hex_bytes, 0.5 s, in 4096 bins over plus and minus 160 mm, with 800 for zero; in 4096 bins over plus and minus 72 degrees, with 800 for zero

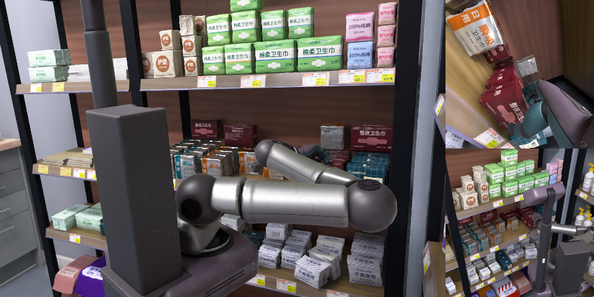R 278 373 1080, 67 74 11, 36 -45 82, 59, tips 15 10 124, 21 84 125, 4 84 125, -13 84 121, -28 86 109. Base. Camera 1330, -2 25 97, 100 7 0

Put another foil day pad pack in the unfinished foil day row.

76489A7177FD7F680F5047FD7B08058018558017FF8537FF7FF8527FB80184B7F4800800800
